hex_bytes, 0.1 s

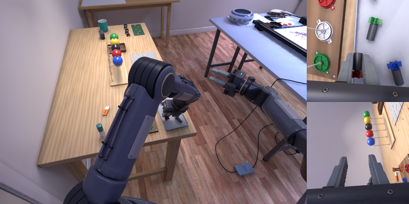R 274 477 621, -76 0 65, 0 100 -1, 36. L 64 671 544, -36 90 22, 92 31 24, 15. Camera 723, 0 73 69, 100 0 0

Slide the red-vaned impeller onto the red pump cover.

800800800800800800AC682E7D480B8347E38DCFF8
